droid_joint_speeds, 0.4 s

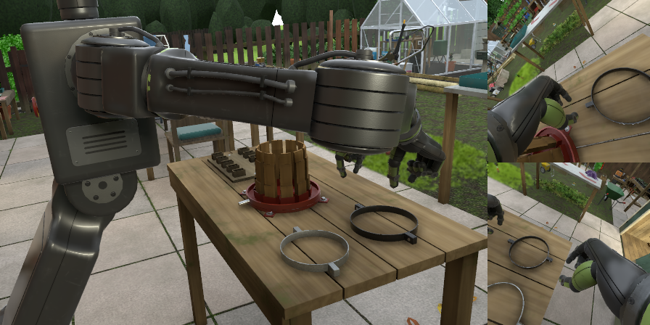R joints 82 53 -94 99 -119 45 -118, 563 -200 956, -1 28 -96, 100 0 -1, 17, tips 15 25 124, 16 69 125, 6 44 74, -10 40 66, -21 39 60. L joints 61 14 -70 70 27 -72 63, 626 63 880, 0 0 -100, -99 -13 -1, 15, tips 15 -25 124, 15 -67 125, 6 -43 73, -10 -40 65, -21 -39 59. Torso joints 467. Base. Camera -17 -812 1286, 35 88 -32, 92 -39 -8

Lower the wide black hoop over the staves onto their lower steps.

[-0.31, -0.55, 0.00, -0.85, 0.14, -0.48, -0.21, 0.81, 0.000, 0.000, 0.000, 0.000, 0.000, 0.000, 0.000, 0.000, 0.000, 0.000, 0.000, 0.000, 0.000, 0.000, 0.000, -0.03, -0.17, -0.02, -0.52, 0.08, 0.49, -0.37, 0.81, 0.000, 0.000, 0.000, 0.000, 0.000, 0.000, 0.000, 0.000, 0.000, 0.000, 0.000, 0.000, 0.000, 0.000, 0.000, 0.000, 0.000, 0.000, 0.000]
